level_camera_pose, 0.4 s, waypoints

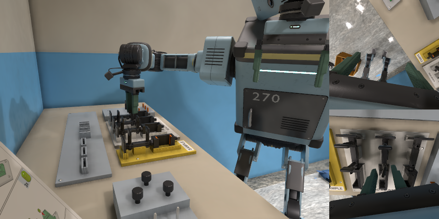R -122 216 778, 0 100 0, -60 0 80, 34. L 271 51 463, 0 100 0, -87 0 49, 110. Base. Camera 300, 1 27 96, 100 -2 0
R470554445500600500440500580034 L568513366500600500413500549110 B500500500

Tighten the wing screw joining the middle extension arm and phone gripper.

R470554445500600500400500501034
